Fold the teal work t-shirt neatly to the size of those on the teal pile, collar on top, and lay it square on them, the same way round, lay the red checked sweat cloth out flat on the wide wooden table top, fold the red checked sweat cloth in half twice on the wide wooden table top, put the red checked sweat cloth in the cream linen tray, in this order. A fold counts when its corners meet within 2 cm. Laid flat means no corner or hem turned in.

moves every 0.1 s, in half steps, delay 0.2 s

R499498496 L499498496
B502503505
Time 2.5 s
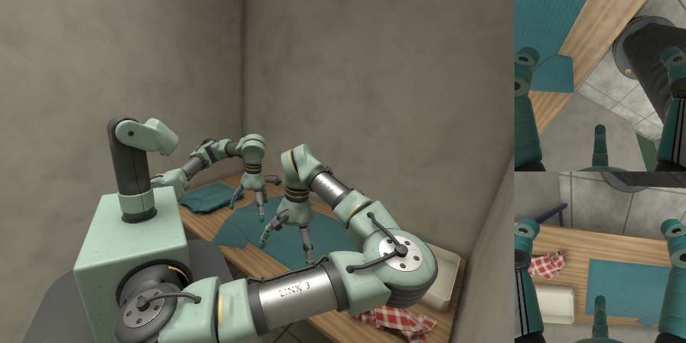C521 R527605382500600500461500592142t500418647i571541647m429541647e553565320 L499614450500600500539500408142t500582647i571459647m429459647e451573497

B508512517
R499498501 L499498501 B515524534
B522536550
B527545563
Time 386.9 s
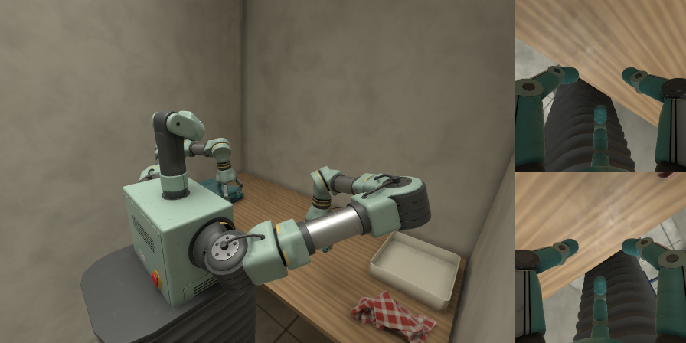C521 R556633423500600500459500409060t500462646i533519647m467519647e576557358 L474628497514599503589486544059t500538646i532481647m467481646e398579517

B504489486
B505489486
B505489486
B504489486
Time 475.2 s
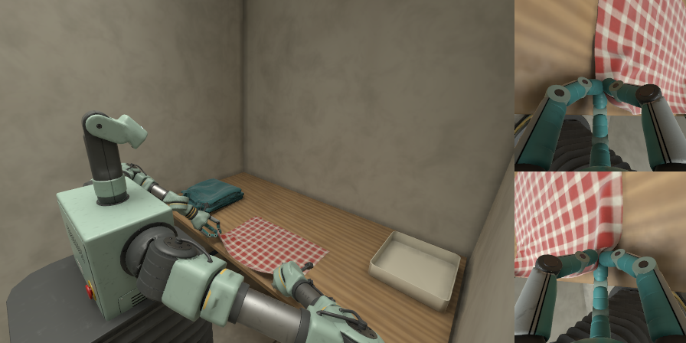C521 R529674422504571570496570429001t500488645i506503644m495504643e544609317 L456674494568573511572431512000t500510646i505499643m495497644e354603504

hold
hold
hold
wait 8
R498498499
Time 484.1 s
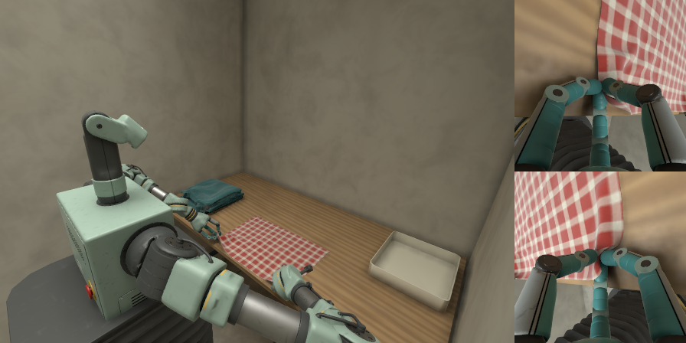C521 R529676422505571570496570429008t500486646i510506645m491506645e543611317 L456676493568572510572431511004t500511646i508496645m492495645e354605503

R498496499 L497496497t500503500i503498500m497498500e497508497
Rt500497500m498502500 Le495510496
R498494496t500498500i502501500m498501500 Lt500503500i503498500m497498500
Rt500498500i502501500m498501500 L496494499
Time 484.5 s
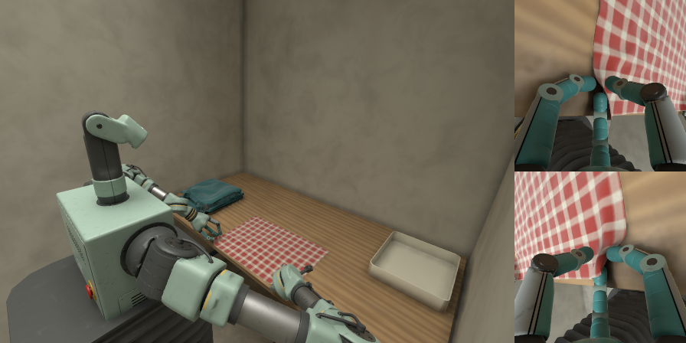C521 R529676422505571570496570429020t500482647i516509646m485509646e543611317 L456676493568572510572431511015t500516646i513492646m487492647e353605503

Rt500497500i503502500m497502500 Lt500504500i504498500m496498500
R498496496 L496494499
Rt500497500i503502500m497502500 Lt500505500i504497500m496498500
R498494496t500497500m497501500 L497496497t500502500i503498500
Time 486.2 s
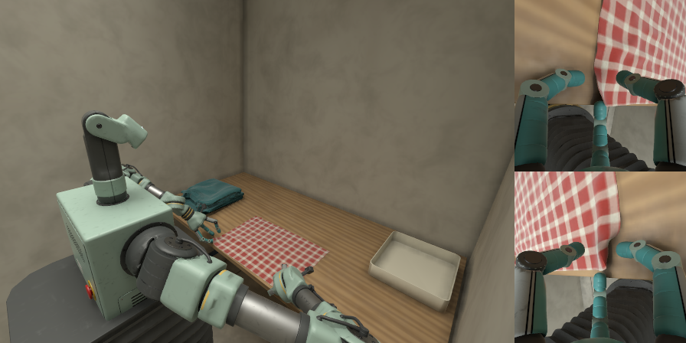C521 R529675418502572569498569428045t500470647i526515646m474515646e543608312 L451675492568573507573432508044t500531647i526485646m474485647e349603502

R494492467496492499500t500498500i502502500m498502500 L465494489500510503500t500502500i502499500m497499500
R494492467496492502500t500498500i502501500m498501500 L466492491500510503500t500502500i502499500m498499500
R495490468497490500500t500498500i503501500m498501500 L465490492499510504500t500503500i502499500m498499500
R495486468496490499500t500498500i502501500m498501500 L467488494499510504500i502499500m498499500
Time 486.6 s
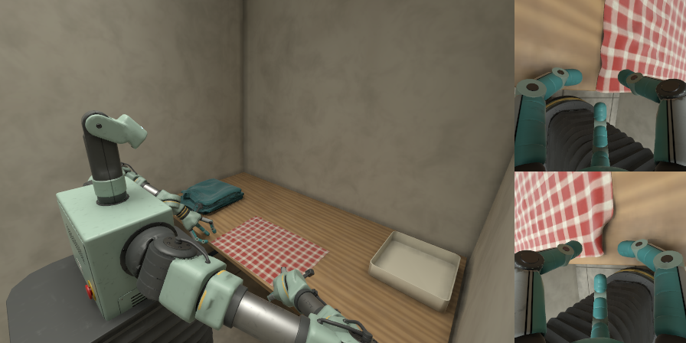C521 R527674412499574568502568426050t500467647i528516646m472517647e542605308 L446674491567574504574433503050t500533647i529483646m472484647e344601501

R495486468496490499500t500498500i502501500m498501500 L468484495499510504500t500502500i502499500m498499500
R497482469496490499500t500498500i502501500m498501500e495474481 L469482493500510503500t500502500i502499500m498499500
R497480472494492501500t500498500i502501500m498501500e497472485 L471480495500510503500t500502500i502499500m498499500
R497476475496492499500t500498500i502502500m497501500 L472478493500510503500t500502500i502499500m498498500
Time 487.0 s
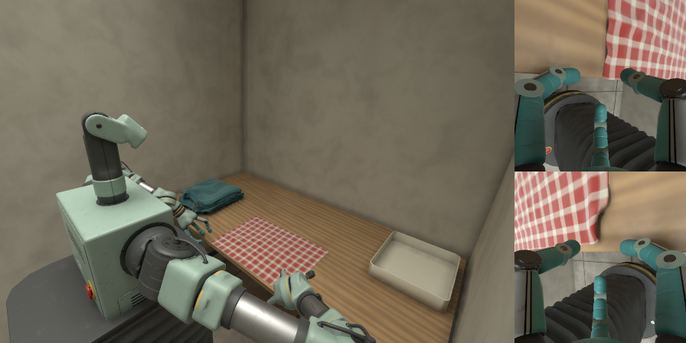C521 R527673407496575566506566425055t500464647i531518647m469518647e540601304 L440673490565576500576435499055t500536647i531482646m469482647e339597499

R497474475494492501500t500498500i502501500 L475474495499512504500t500502500i502499500m498499500
R497474475496490499500t500497500i502502500m498501500 L475472495499512504500t500503500i502499500m498499500
R499472476497490500500i502501500m498501500 L477470497499510504500i502499500m498499500
R499474479497492500500t500497500i503501500m498502500 L480474496500508503500t500503500i502498500m498498500
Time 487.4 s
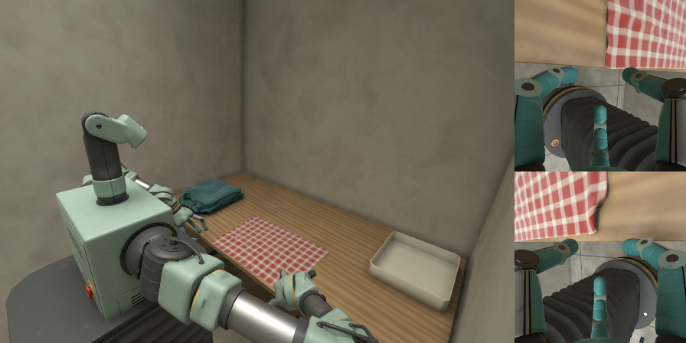C521 R526669402492577563510564424060t500462647i533519647m467519647e539597300 L435670489564577496577436494060t500538647i533481646m467481647e335594497

R498476483497492500500i502501500m498502500 L481476498500508503500i502498500m498499500
R499480486t500498500i502502500m498502500 L484482497t500502500i503498500m497498500
R498484490497496500500i502501500m498501500 L488484498499506502500i502499500m498499500
R498490493t500499500 Lt500501500
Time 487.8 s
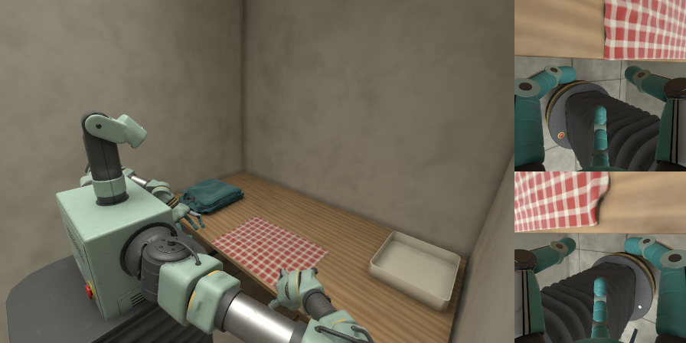C521 R526665399489578561514562423066t500459647i536520647m465521647e537594297 L432665488562578492578438490066t500541647i535479646m465480647e331592495

L497492497500502500500
L498496499
hold
hold
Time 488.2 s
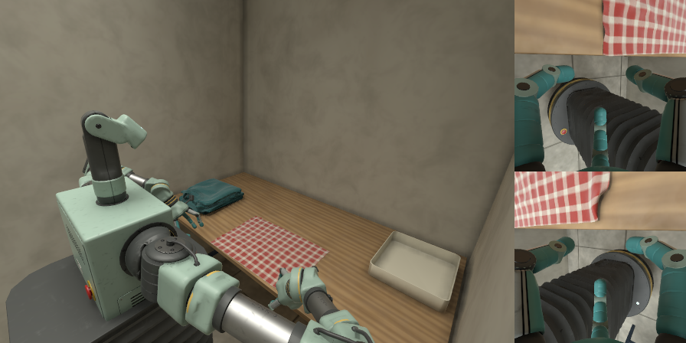C521 R526664397488579560515561423069t500458647i537521647m463522647e537593296 L431664488561579490578439488069t500542647i537478646m463479647e329591494

hold
L500498497
L503496497498500499500
L507496495496498499500
L509494495491498498500e512494510
L512494494490496497500e515494510
L515492494488496496500
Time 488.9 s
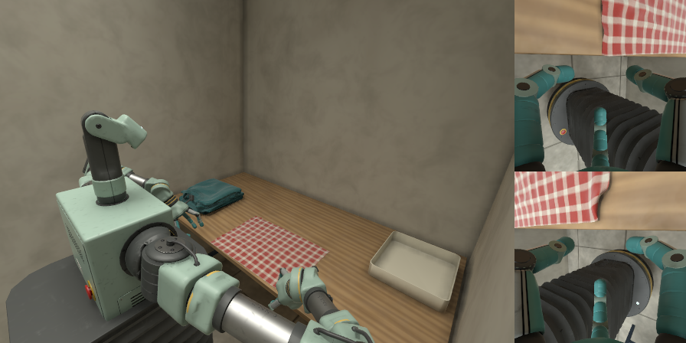C521 R526664397488579560515561423069t500458647i537521647m463522647e537593296 L431663488561579490578438489069t500543647i537478646m463479647e329591494

L519490492485494496500
L523488490484494495500
L527484489479492494500
L532484490478490492500
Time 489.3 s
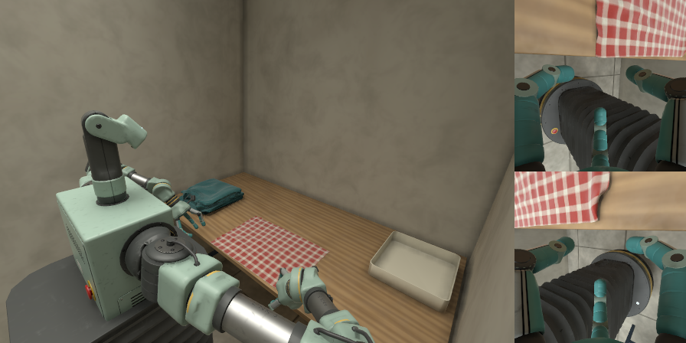C521 R526664397488579560515561423069t500458647i537521647m463522647e537593296 L434663487563577486577436495069t500543647i537478646m463479647e332590495

L536480491475490493500
L540478492474488491500
L543476494472486490500
L547474497469484490500e532498518
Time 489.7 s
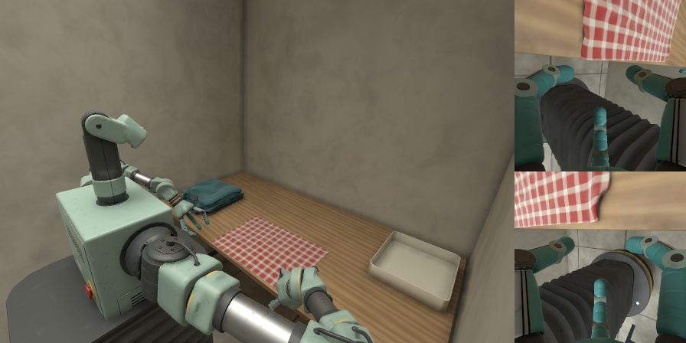C521 R526664397488579560515561423069t500458647i537521647m463522647e537593296 L439660485566572480575434507069t500543647i537478646m463479647e335590497

L551470498468482489500e536496519
L556468501468480489500e540496520
L560466505466478488500e543500520
L564464510465476489500e542504518
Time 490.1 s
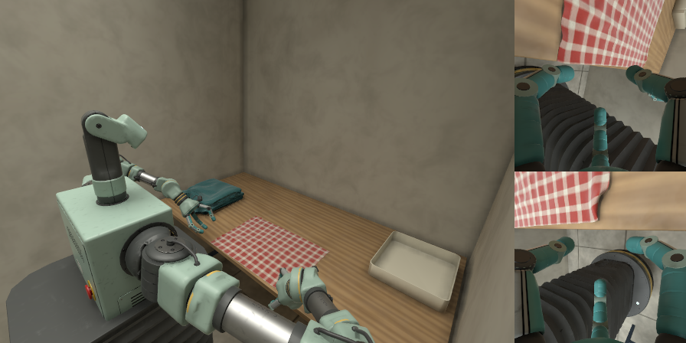C521 R526664397488579560515561423069t500458647i537521647m463522647e537593296 L447656485572565474570433525069t500543647i537478646m463479647e340590500

L566462514462474490500e546502519
L566462520462470490500e543504517
L568464524460468488500e543504517
L570466531459466490500e549508516
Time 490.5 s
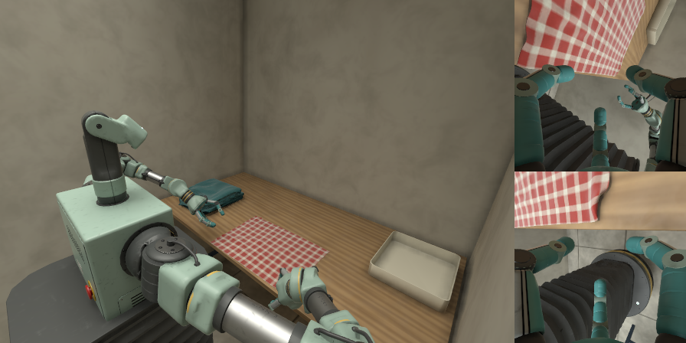C521 R526664397488579560515561423069t500458647i537521647m463522647e537593295 L458650486579555472561437548069t500543647i537478646m463479647e347590503

L572468535459464490500e553504517
L571470540458462492500
L568474543458460494500
L567478547457460496500
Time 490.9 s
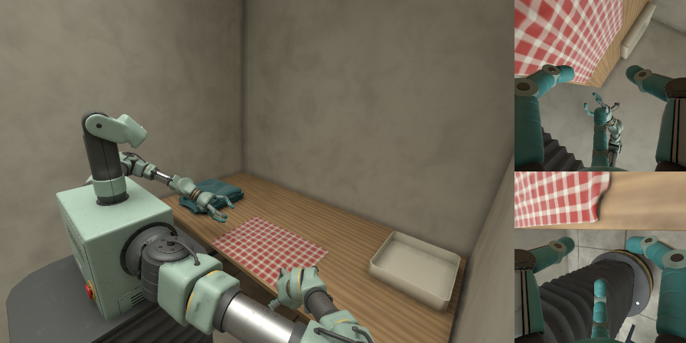C521 R526664397488579560515561423069t500458647i537521647m463522647e537593296 L470644491586544476547448572069t500543647i537478646m463479647e354590505

L566484549456458498500
L563492549454458499500
L561498549455456502500e562506509
L556504548455456505500e556512507
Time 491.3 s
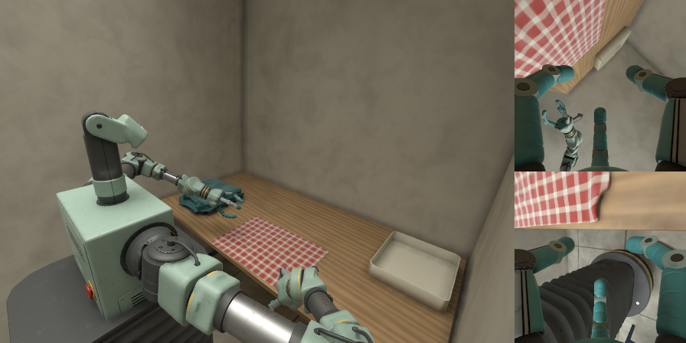C521 R526664397488579560515561423069t500458647i537521647m463522647e537593295 L482641499592538486527468591069t500543647i537478646m463479647e363591507

L552512544455456508500e557516505
L548520539454458509500e559516504
L545526534453458511500e560516502
L540532527452458515500e561514501
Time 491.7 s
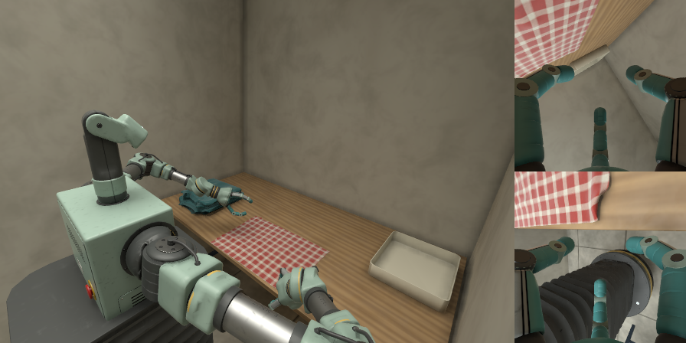C521 R526664397488579560515561423069t500458647i537521647m463522647e537593295 L493642507592538499503494600069t500543647i537478646m463479647e373593508

L535538518451460517500e560512499
L531542510451462519500e561510498
L529544503450462521500e565510496
L525544495448462522500e563508495
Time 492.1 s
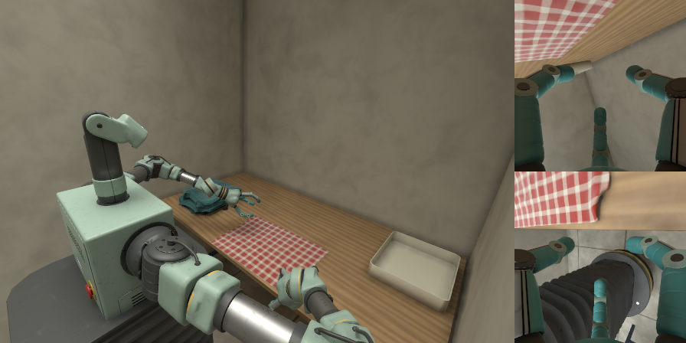C521 R526664397488579560515561423069t500458647i537521647m463522647e537593295 L500647513588547509479521595069t500543647i537478646m463479647e382595509

L522548489447460524500e560512492
L517546485443458526500e562510491
L513546484442452530500e568504489
L505542484441446532500e564498488
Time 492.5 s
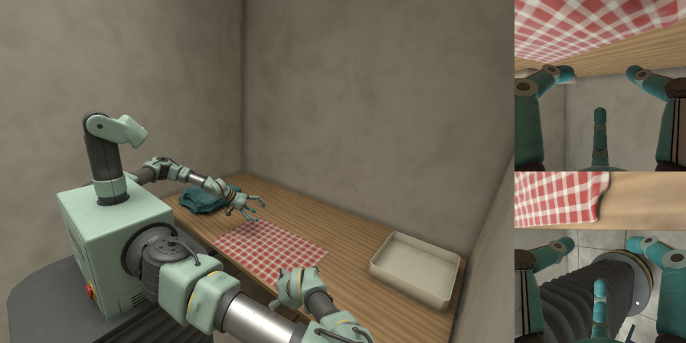C521 R526664397488579560515561423069t500458647i537521647m463522647e537594295 L505656513578561512455543578069t500543647i537478646m463479647e392597508

L499538482441440535500e568494486
L494530482444434537500e565492483
L490522484449432538500e566490482
L486514486454432537500e562490481
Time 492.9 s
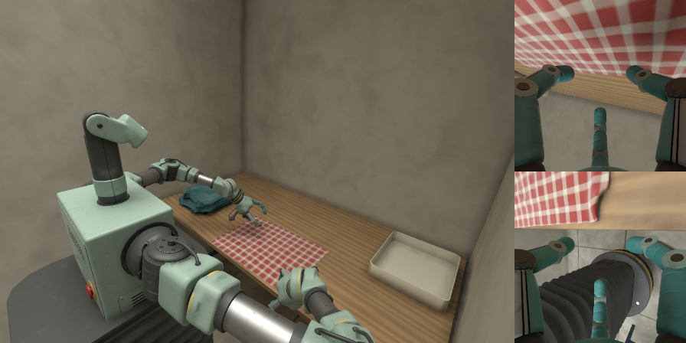C521 R526664397488579560515561423069t500458647i537521647m463522647e537593295 L506664510562578509427553543069t500543647i537478646m463479647e402597506

L482506488462436534500e558488483
L480500489469440532500e552490483
L480494489476444530500e545486482
L480492489480448528500e542490483
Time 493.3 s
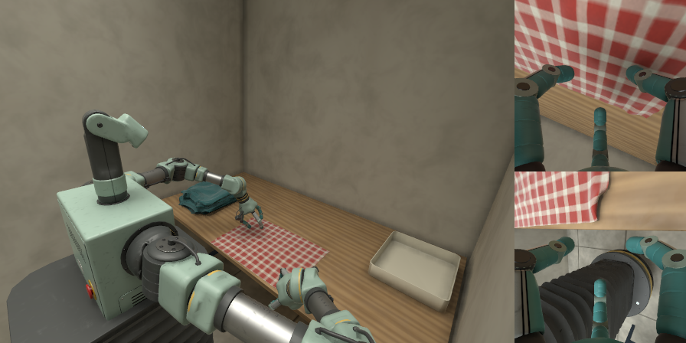C521 R526664397488579560515561423069t500458647i537521647m463522647e537593295 L504668508541591506409541497069t500543647i537478646m463479647e412595503

L483486489484452526500e541486482
L482488491487454523500e541494484
L485486490488458521500e534492484
L485484490492462519500e533494485
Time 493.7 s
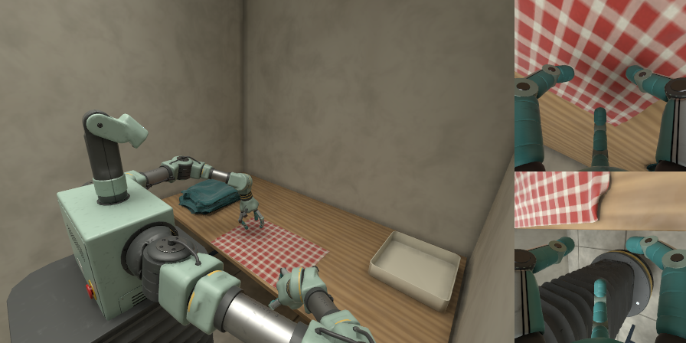C521 R526664397488579560515561423069t500457647i537521647m463522647e537593295 L500668506523597504410523464069t500543647i537478646m463479647e418593500

L488482490493466518500e528492484
L488484490495470516500e527496486
L488486493494474513500
L489488491496478512500
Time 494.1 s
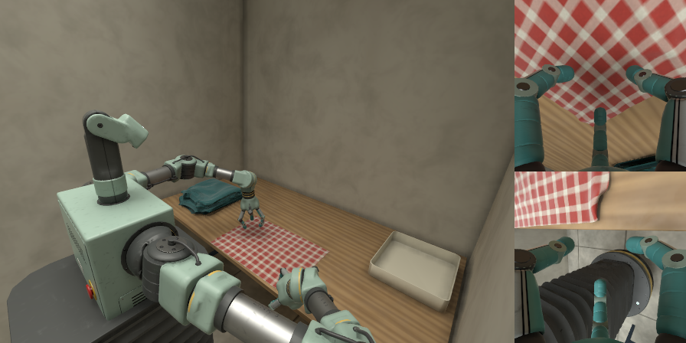C521 R526664397488579560515561423069t500457647i537521647m463522647e537593295 L498665504511599502419510443069t500543647i537478646m463479647e423591498

L491488495497482510500
L494488495498486509500
L494492495499488507500
hold
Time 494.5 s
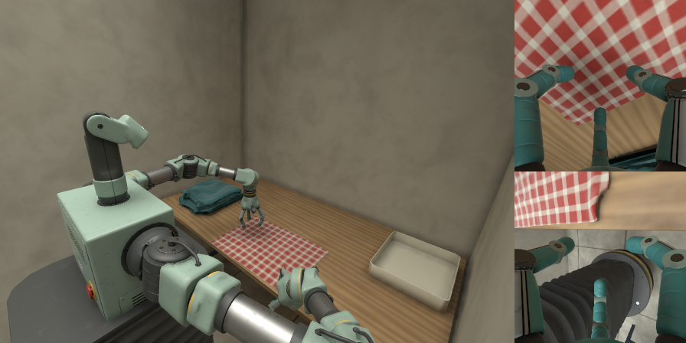C521 R526664397488579560515561423069t500457647i537521647m463522647e537593295 L497664503503600500427503432069t500543647i537478646m463479647e425589497

L494494498e505506497
L496496499e504512498
Le504512498
hold
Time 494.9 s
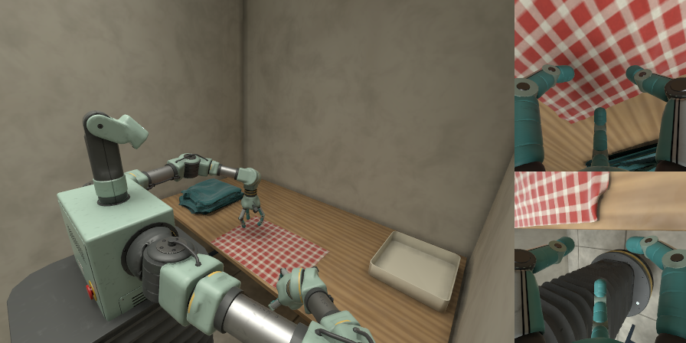C521 R526664397488579560515561423069t500457647i537521647m463522647e537593295 L496663503500600500431500428069t500543647i537478646m463479647e427588496

hold
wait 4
L494498501
hold
hold
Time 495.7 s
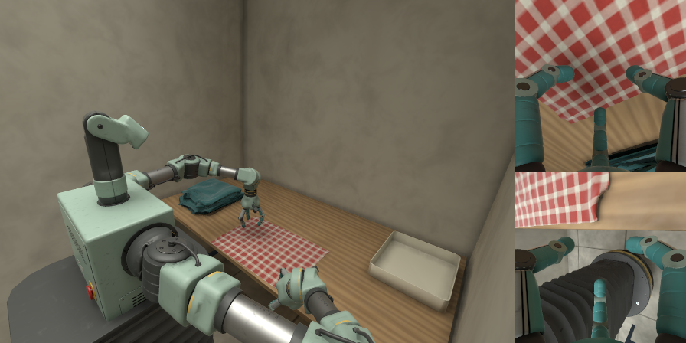C521 R526664397488579560515561423069t500457647i537521647m463522647e537593295 L496663503500600500431500428069t500543647i537478646m463479647e427589496

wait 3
R495496503502500501500
R491494508502500504500
R487492516505500507500
R484488520507500511500
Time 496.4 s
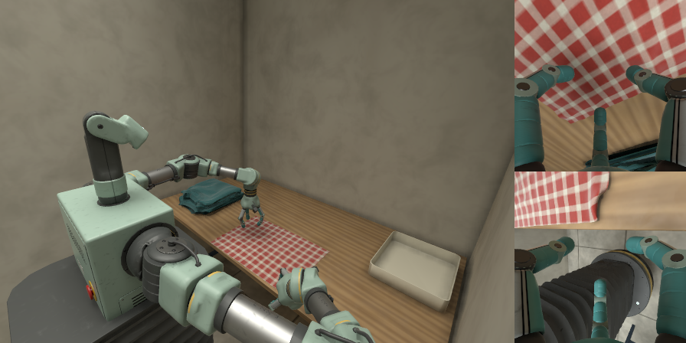C521 R526664397488579560515562423069t500457647i537521647m463522647e537593295 L496663503500600500431500428069t500543647i537478646m463479647e426590496

R480486528508500512500
R476482532510500516500
R474480538510502519500
R473476543512504523500e516500531
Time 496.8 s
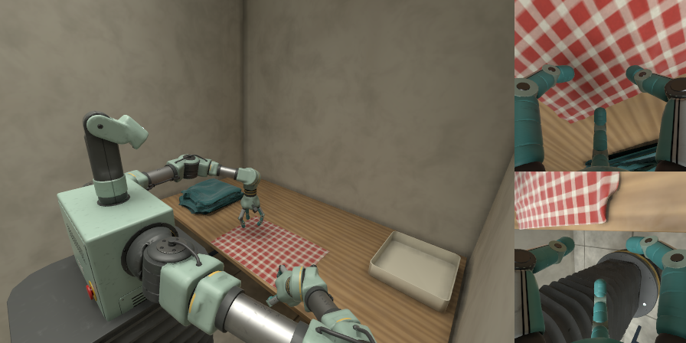C521 R524662400484576563512565425069t500457647i537521647m463522647e537594297 L496663503500600500431500428069t500543647i537478646m463479647e426590496

R471474549514506524500e518500535
R472468554516506528500e518502538
R472464560517508529500e518504541
R474460564518508532500e519506544
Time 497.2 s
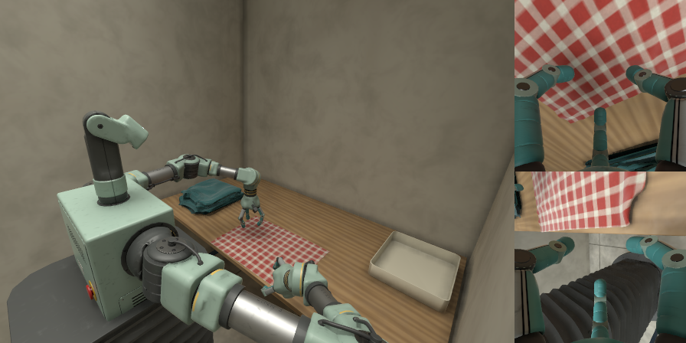C521 R520659408476569568502571429069t500457647i537521647m463522647e540594301 L496663503500600500431500428069t500543647i537478646m463479647e426589496

R477458566518512532500e519502549
R482456570519514534500e518506554
R486452574518518535500e518504554
R491450578519520536500e519502556
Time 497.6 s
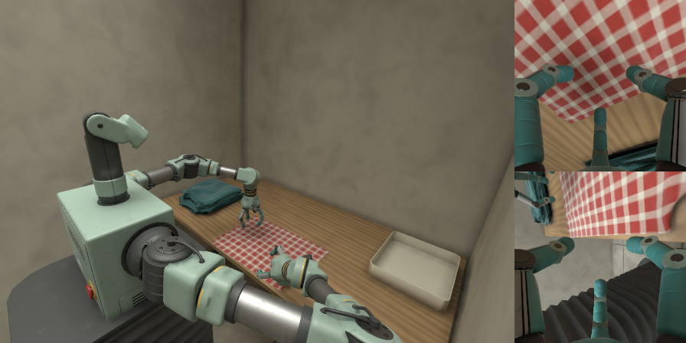C521 R516653418468557576486576437069t500457647i537521647m463522647e543595308 L496663503500600500431500428069t500543647i537478646m463479647e426589496

R497450580518524538500
R504452583515528538500
R513454585515530538500
R522458584513534539500e513510567
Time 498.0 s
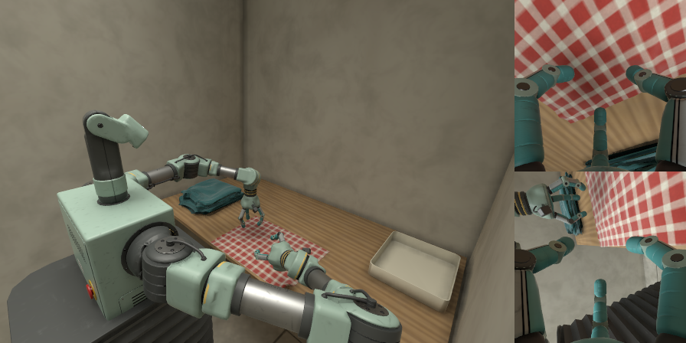C521 R515645431467541585463577448069t500457647i537521647m463522647e546595316 L496663503500600500431500428069t500543647i537478646m463479647e426589496

R529466582511536537500e510514567
R535472580507540536500e509506572
R542480578505542535500
R548490575502546532500
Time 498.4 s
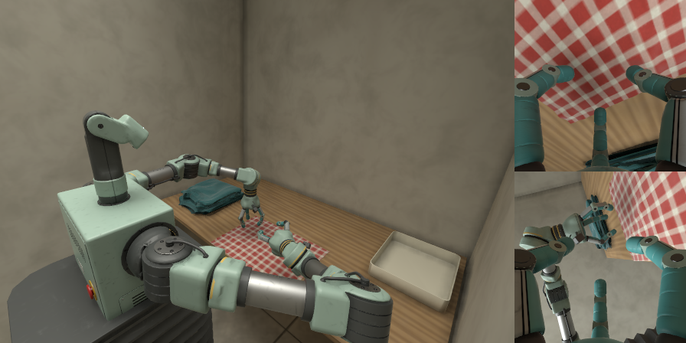C521 R519638446476527593438570464069t500457647i537521647m463522647e548595327 L496663503500600500431500428069t500543647i537478646m463479647e426589496

R551502570498548532500
R554512564493550528500
R554520557489550527500e497500580
R553530548485552524500
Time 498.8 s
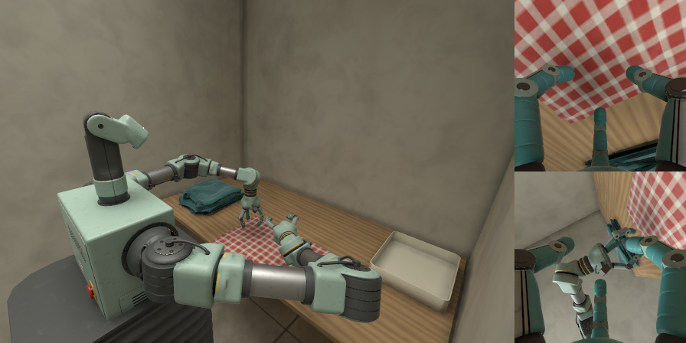C521 R528636459495522597419556483069t500457647i537521647m463522647e550595339 L496663503500600500431500428069t500543647i537478646m463479647e426589496

R553538540481552523500
R550546530478554521500
R546550519475554521500
R542552508472554521500
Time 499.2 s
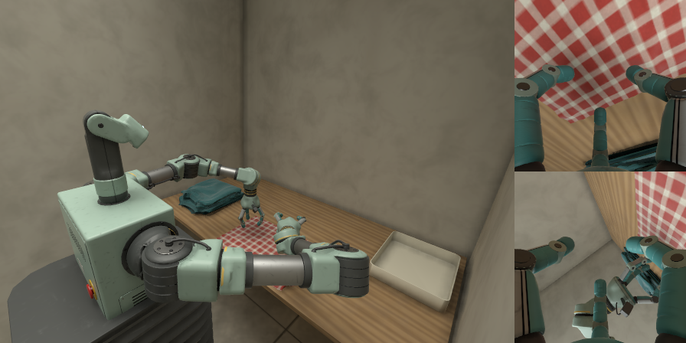C521 R539641468519530593409542505069t500457647i537521647m463522647e549595352 L496663503500600500431500428069t500543647i537478646m463479647e426589496

R540552499471556523500
R535550492473556524500
R530548486473558524500e479492570
R522546479473558527500e476492571
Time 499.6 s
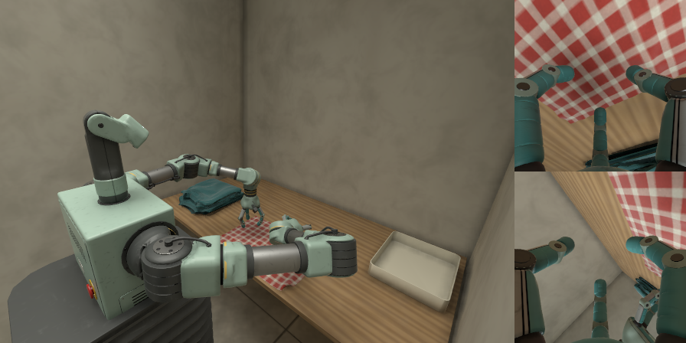C521 R548650470541547578410533528069t500457647i537521647m463522647e547594364 L496663503500600500431500428069t500543647i537478646m463479647e426589496

R516542474475558528500e477490564 L498496499
R507538469479558529500e475492562
R501532467479558529500
R491526467482558529500
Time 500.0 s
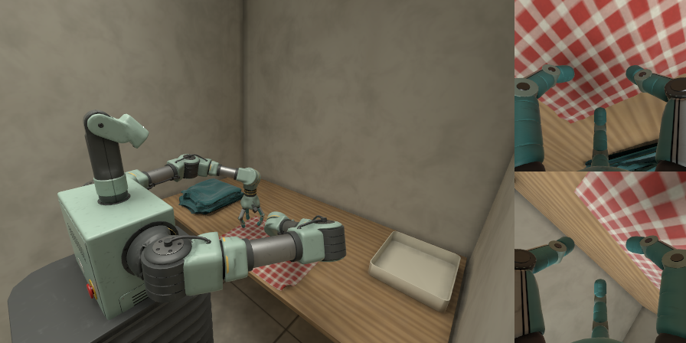C521 R553659466554565553419525552069t500457647i537521647m463522647e544592374 L496663503500600500431500428069t500543647i537478646m463479647e426589496

R485520467482558529500
R476516470486560530500
R473512473489560530500
R468508476493562531500
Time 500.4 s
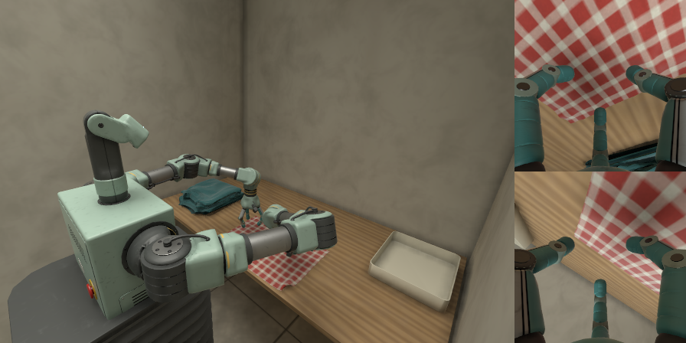C521 R552665460556579527436519575069t500457647i537521647m463522647e541590383 L496663503500600500431500428069t500543647i537478646m463479647e426589496

R467502481496564530500
R466498485502570532500
R467494494506576533500e483506527
R470492502512580533500
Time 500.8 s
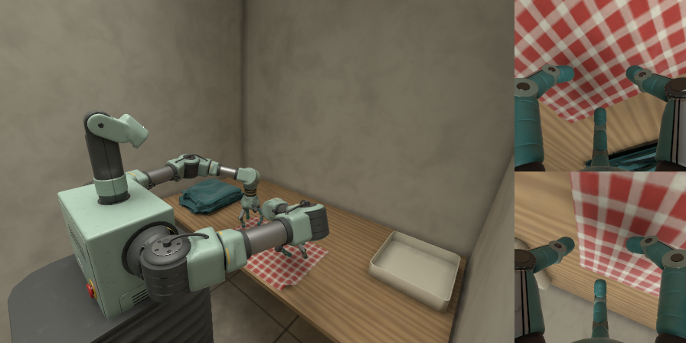C521 R548668455546589505464514592069t500457647i537521647m463522647e537589389 L496663503500600500431500428069t500543647i537478646m463479647e426589496

R474490507515580533500
R481488510516576528500
R486484514517570527500
R489484517515564523500
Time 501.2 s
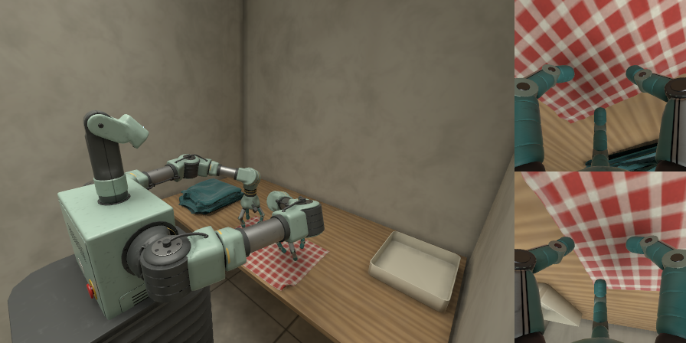C521 R542667455528596493506506600069t500457647i537521647m463522647e535589392 L496663503500600500431500428069t500543647i537478646m463479647e426589496

R493484518515560520500
R495486516512552517500e496512505
R496486515511546514500
R497488510510538513500
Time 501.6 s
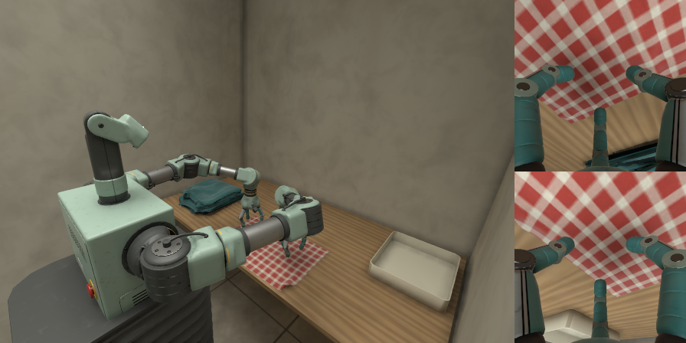C521 R540665458511599494544500590069t500457647i537521647m463522647e535588393 L496663503500600500431500428069t500543647i537478646m463479647e426589496

R498488509507530511500
R498490506505522507500
R497492503503514505500
R499494502
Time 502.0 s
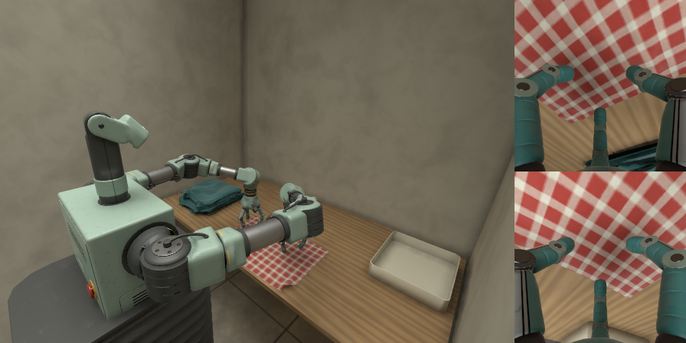C521 R539663461502600499564500577069t500457647i537521647m463522647e536588392 L496663503500600500431500428069t500543647i537478646m463479647e426589496

hold
R498498499
hold
hold
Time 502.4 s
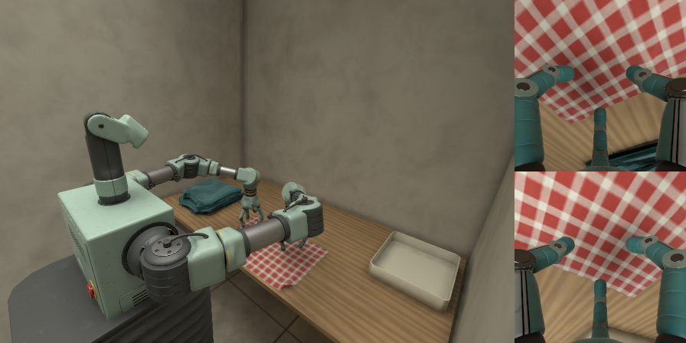C521 R539663462500600500569500572069t500457647i537521647m463522647e536588392 L496663503500600500431500428069t500543647i537478646m463479647e426589496

hold
Rt500497500i502502500m497501500 Lt500503500i503499500m497498500
R498500499t500496500i503502500m496502500 L498500499t500504500i504498500m496498500
R498502499t500495500i505503500m495503500 L498502499t500505500i505497500m495497500
R500504500i503502500m497502500 L498504499i503498500
R500504500t500495500i505503500m496502500 L500504500t500505500i504498500m496498500
R500506500m497502500 L500506500i503498500
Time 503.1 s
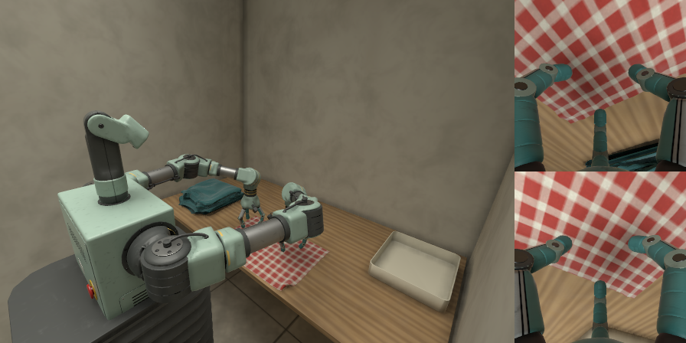C521 R539663462500600500569500573077t500454647i540523647m460523647e536589392 L496663503500600500431500428077t500546647i540477646m460477647e426589496

R500508500t500494500i505503500m495503500 L500508500t500506500i505497500m495497500
R500510500t500496500m497502500 L500510500t500503500m497498500
R500510500t500495500i505503500m495503500 L500510500t500505500i505497500m495497500
R500510500i503502500 L502508501
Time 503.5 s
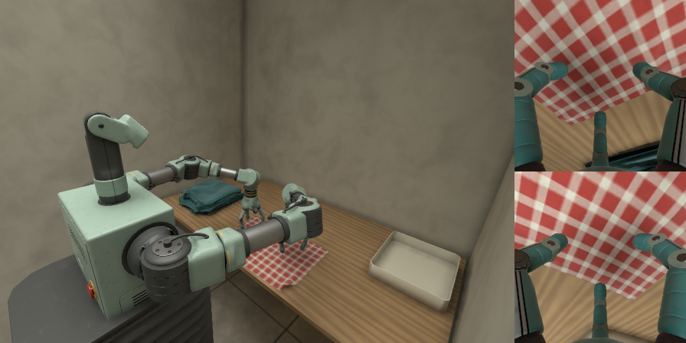C521 R540665462500600500569500572087t500448647i545526647m456526647e535590393 L496665503500600500431500428087t500552647i544474646m456474647e427591496

R500508500t500495500i505503500m495503500 L500508500t500506500i505497500m495497500
R502508501i503502500 L500510500t500503500i503498500m497498500
R502508501t500495500i505503500m495503500 L500510500t500505500i505497500m495497500
R502510501t500497500i502501500m497501500 L502510501t500503500i503499500m497499500
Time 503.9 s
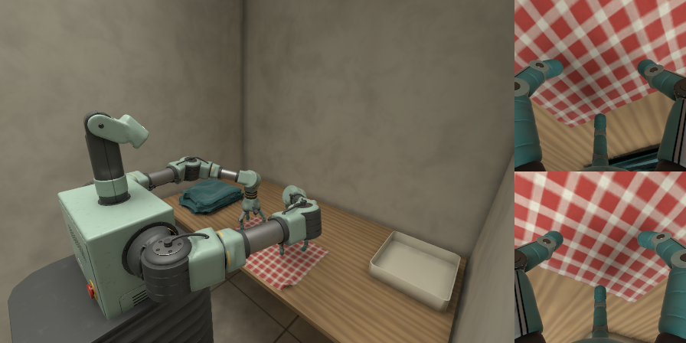C521 R540667462500600500569500573098t500443647i549529647m451529647e535591393 L496667504500600500431500428098t500557647i549471647m451472647e428592495

R500510500t500494500i505503500m495503500 L502508501t500506500i505497500m495497500
R500510500t500497500i502501500m498501500 L502510501t500503500i502499500m498499500
R500510500t500494500i505503500m495503500 L500510500t500506500i505497500m495497500
R502508501t500498500i503501500m498501500 L500510500t500502500i502499500m498499500
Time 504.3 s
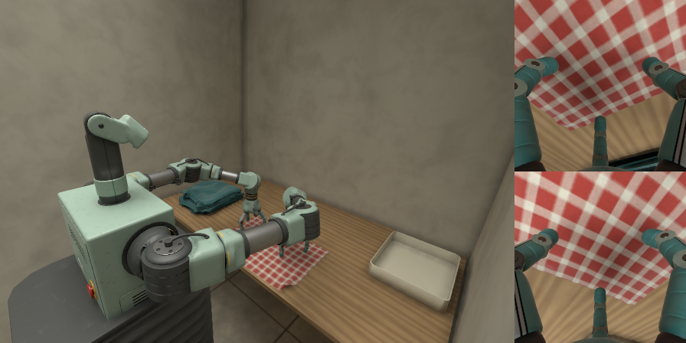C521 R540669463500600500569500573108t500438647i554531647m446531647e534593394 L497669504500600500431500428108t500562647i554469647m446469647e428594495

R502508501t500494500i506503500m495503500 L499508502t500506500i505497500m494497500
R500508500t500498500i503501500m498502500 L499508502t500502500i502498500m497498500
R500510500t500494500i505503500m494504500 L499510502t500506500i506497500m494496500
R500510500t500498500i502502500m497502500 L500510500t500502500i503498500m498498500
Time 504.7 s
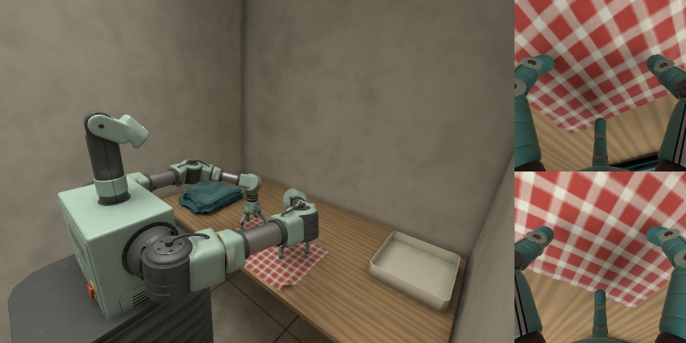C521 R541671463500600500569500573119t500432647i558534647m442533647e534594395 L497671505500600500431500428118t500568647i558467647m442467647e429595494

R500510500t500494500i505503500m494503500 L500508500t500506500i506497500m495497500
R500508500t500497500i503502500m498501500 L502508501t500503500i503499500m498499500
R500506500t500494500i505503500m495503500 L500506500t500506500i505497500m495497500
R500504500t500497500i502501500m498501500 L500506500t500503500i502499500m498499500
